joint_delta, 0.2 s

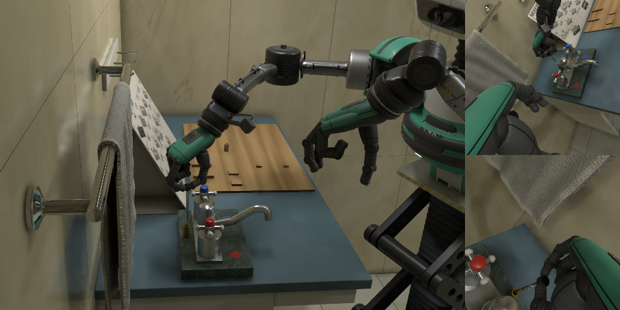R joints 98 40 -90 84 63 -61 46, 663 -158 146, 2 -1 -100, 100 8 2, 4, tips 18 33 106, 18 59 109, 7 45 62, -10 43 56, -22 41 51. L joints 85 46 -41 93 92 -93 -16, 531 174 320, 0 0 -100, -49 87 0, 69, tips 15 -4 125, 24 -89 126, 6 -89 126, -10 -40 66, -21 -39 60. Torso joints 213. Base. Camera 1053 780 669, -43 -81 -39, -89 45 5

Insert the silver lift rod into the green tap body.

R490499497498491509505496t501506498i502490494m500500500r500499500l501499501 L500500500500500500500499t500500500i500500500m500500500r500500500l500500500 B500500500
